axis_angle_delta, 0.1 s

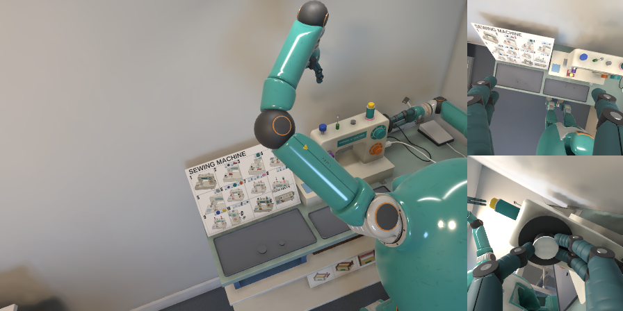R 550 -236 211, 1 100 0, 49 -1 -87, 24, tips 0 -21 144, 12 20 146, -12 20 146. L 425 228 599, 27 6 -96, 14 -99 -3, 126, tips 0 75 145, 12 -74 147, -12 -74 147. Base. Camera -388 597 1136, 75 -12 -65, -30 -94 -17

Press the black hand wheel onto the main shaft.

right position: 0.0 1.2 0.0; rotation: -0.22 -0.04 0.97 0.1; gripper: 1.0; thumb: 0.0 3.3 -1.7; index: 0.0 -2.8 -1.3; middle: 0.0 -2.9 -1.3
left position: 0.0 0.2 0.0; rotation: -0.97 -0.23 0.04 0.1
base: 0.0 0.0 0.0
